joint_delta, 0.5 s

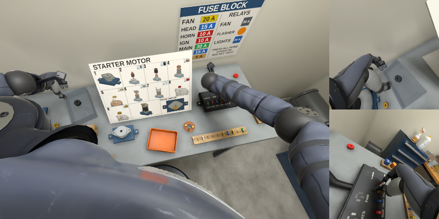R joints 61 4 -99 57 33 -95 133, 593 -112 51, 9 -13 -99, 39 -91 15, 0, tips 14 41 123, 16 53 126, 6 45 63, -10 43 55, -22 42 51. L joints 71 116 -112 120 25 -37 87, 277 573 160, 0 0 -100, -75 -66 0, 44, tips 15 -17 124, 23 -77 125, 6 -76 125, -10 -40 66, -21 -39 60. Torso joints 856. Base. Head 23 63. Camera 106 25 708, 42 18 -89, 39 -92 0

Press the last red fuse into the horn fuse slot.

R489487496470497514495500t509533481i508466479m500500500r500500500l501499501 L499497503499504497498501t500500500m500501500r500500500l501500500 B500500500 E500500
